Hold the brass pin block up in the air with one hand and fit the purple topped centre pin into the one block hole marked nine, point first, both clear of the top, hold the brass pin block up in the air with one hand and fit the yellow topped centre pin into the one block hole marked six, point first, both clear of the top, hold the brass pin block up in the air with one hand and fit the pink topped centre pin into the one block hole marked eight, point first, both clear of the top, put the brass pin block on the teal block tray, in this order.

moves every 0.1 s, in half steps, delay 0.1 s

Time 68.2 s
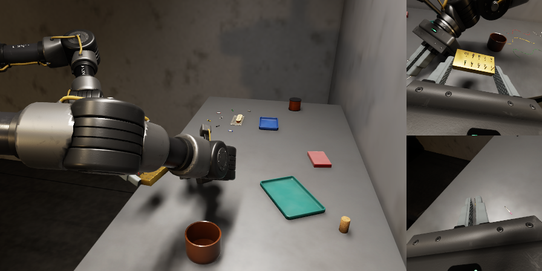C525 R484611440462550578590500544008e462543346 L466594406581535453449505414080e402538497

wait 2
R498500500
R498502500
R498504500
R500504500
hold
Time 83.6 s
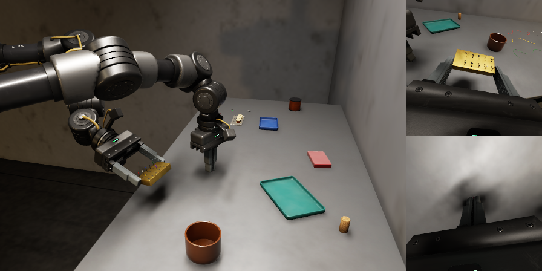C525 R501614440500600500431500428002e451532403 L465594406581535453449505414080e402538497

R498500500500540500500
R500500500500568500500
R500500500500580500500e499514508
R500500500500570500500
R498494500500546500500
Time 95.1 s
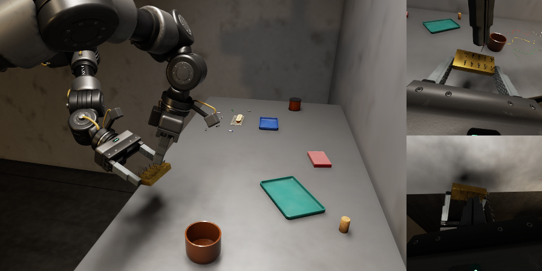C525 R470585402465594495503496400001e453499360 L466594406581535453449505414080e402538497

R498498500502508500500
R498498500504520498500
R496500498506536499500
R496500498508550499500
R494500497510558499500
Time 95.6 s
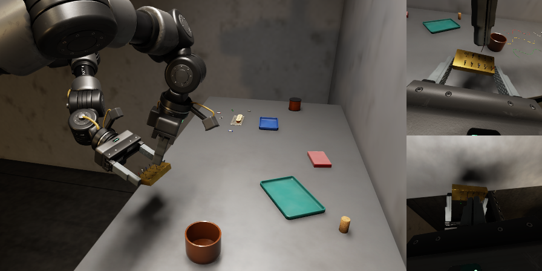C525 R469585402466594505483499402001e454503350 L466594406581535453449505414080e402538497

R494500497512562499500
R494500499512560499500
R494500499510560499500
R494502499510556499500e486528422
R494504499508550499500
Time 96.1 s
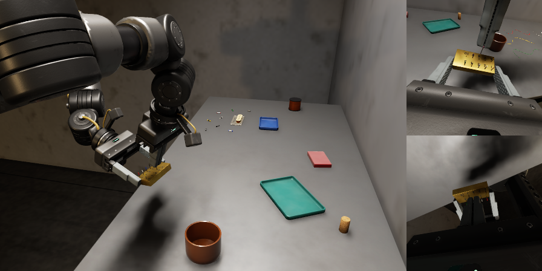C525 R468586402476593529438508422001e453511328 L466594406581535453449505414080e402538497

R496508500506532499500
R498512500502516500500
R502512500
R502508500
R500504500
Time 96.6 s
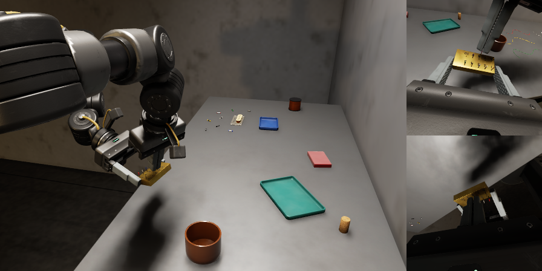C525 R468588402481592534427510433001e452514323 L466595406581535453449505414080e402538497

hold
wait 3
R498500500
R498502498
R498504498
R500504500
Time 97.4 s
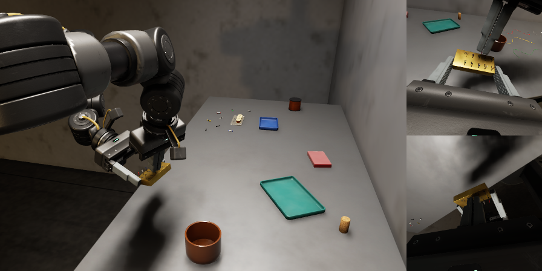C525 R468589401481592534427510433001e452515322 L465594406581535453449505414080e402538497

hold
hold
hold
R500504500
R500510500
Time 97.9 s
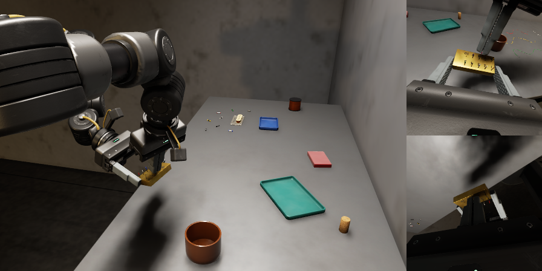C525 R468589402480592534427510433001e452515322 L466595406581535453449506414080e402538497

R500510500500500498496
hold
hold
hold
hold
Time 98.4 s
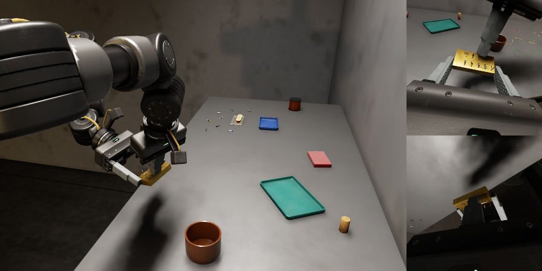C525 R468591402481592534427510433000e453516322 L465594406581535453449505414080e402538497

R500496498
R502492496
R505484492
R507478489498502500500 L498500500
R520480484492510497500 L498506500500500502500
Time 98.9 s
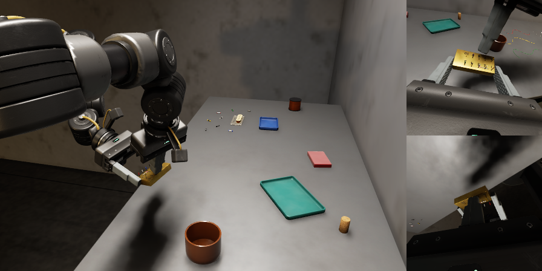C525 R469588400481592534427510433000e452515322 L466595406581535453449505414080e402538497

R532488483484520496500 L498514500500500504500
R546498481475530493500 L500524500499500508500
R556504482467538491500 L500534502499500508500
R561508478461544490500 L500538502501500510500
R560510480463544490500 L498538502501500510500
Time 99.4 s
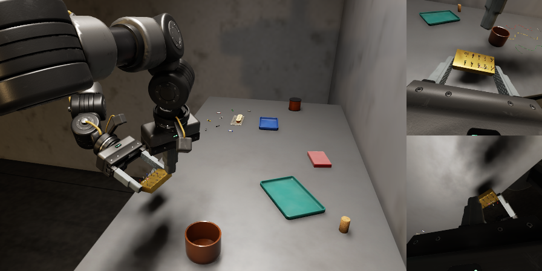C525 R480588396493598517412502452000e454509331 L466601406579540453448502414080e402542497

R554514479469538491500e509474573 L500532500501500510500
R546516481475530491500e504476563 L498530500501500510500
R536518482484518494500e502486540 L500522500503498508500
R528520485492508497500 L498518500503498508500
R522522486 L498512498505500509500
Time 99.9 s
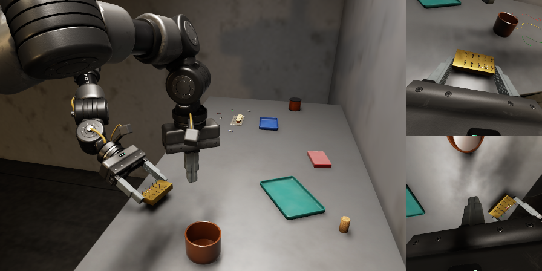C525 R491592391500600500404500472000e455506343 L466608406575548455449500414080e403544495

R517522488 L500510498505500509500
R513516491 L500506500505500507500
R509510495 L500502502503500506500
L498498502503500506500
L498496500503500506500
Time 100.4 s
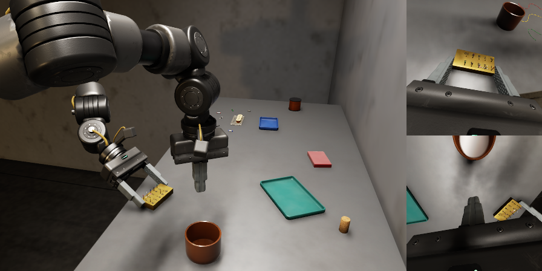C525 R494595389500600500404500472000e456508344 L466611406572555457449499414080e403543493

L500494498504500504500
L500494498504500504500
L500496500503500506500
L498496500503500506500
L500496500503500506500
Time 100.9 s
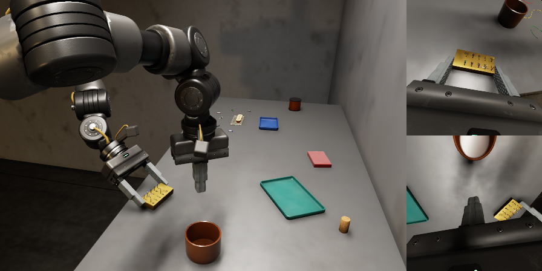C525 R494595389500600500404500472000e456508343 L466610406568560459449499414080e404540491

L500494500505500507500
L500494500503500506500
L498494500504500504500
L498496500503500506500
L500496500503500506500
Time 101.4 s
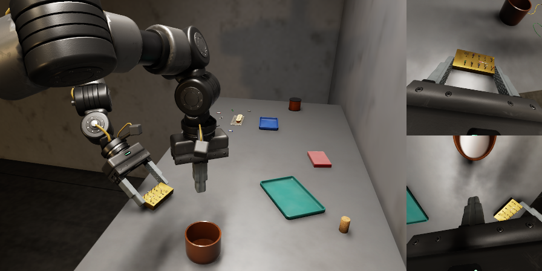C525 R494595389500600500404500472000e456508343 L466610406565565461449500414080e404538489

L500496500503500506500
L500496500504500504500
L500494500504500504500
L500494502504500504500
L498494500504500504500
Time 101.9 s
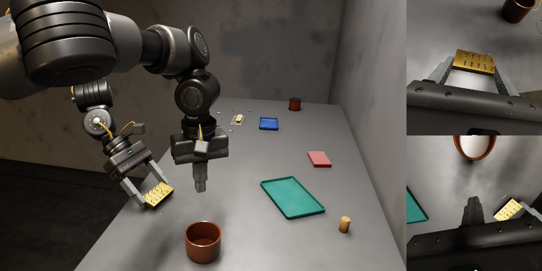C525 R494595389500600500404500472000e456508343 L466609406561570463449500414080e404536486

hold
hold
L500498500500500500500
hold
hold
